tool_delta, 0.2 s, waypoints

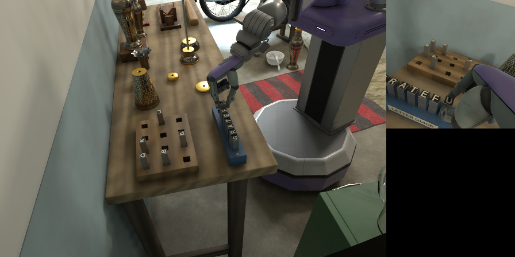R 41 489 610, 1 91 -42, -99 -5 -14, 0, tips 16 37 121, 16 63 122, 7 33 70, -8 29 64, -17 31 57. Base. Camera 564, -6 69 72, 100 9 0

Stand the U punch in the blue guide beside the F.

R498499506500500500501t502516493i502484495m500500500r500500500l500500501 B500500500
